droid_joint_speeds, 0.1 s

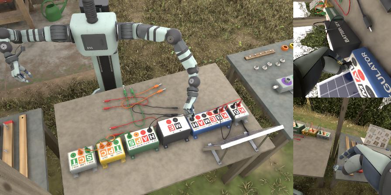R joints 135 108 87 126 83 -19 -47, 350 -367 255, 5 53 -85, 99 -10 0, 14, tips 12 21 104, 13 58 105, 6 36 62, -8 34 55. L joints 123 57 -12 68 -37 -16 -112, 554 563 89, 56 39 -73, -57 82 0, 2, tips 14 -30 105, 13 -49 106, 5 -38 52, -9 -36 46. Torso joints 712. Base. Camera 1229 255 1238, -58 3 -81, 6 100 0

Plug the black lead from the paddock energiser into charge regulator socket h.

[0.00, 0.00, 0.00, 0.00, 0.00, 0.00, 0.00, 0.82, 0.000, 0.000, 0.000, 0.000, 0.000, 0.000, 0.000, 0.000, 0.000, 0.000, 0.000, 0.000, -0.07, 0.04, 0.09, -0.09, -0.03, -0.09, 0.07, 1.00, 0.000, 0.000, 0.000, 0.000, 0.000, 0.000, 0.000, 0.000, 0.000, 0.000, 0.000, 0.000, 0.000, 0.000, 0.000, 0.00]
